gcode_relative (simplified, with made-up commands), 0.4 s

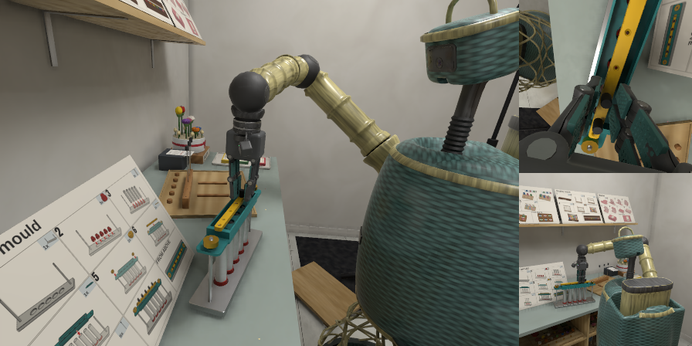R 505 159 195, 0 0 -100, 100 7 0, 23. Base. Camera 282 745 474, 28 -89 -35, -94 -33 8

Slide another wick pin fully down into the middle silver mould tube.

G91 G1 X11.6 Y-10.0 Z40.7
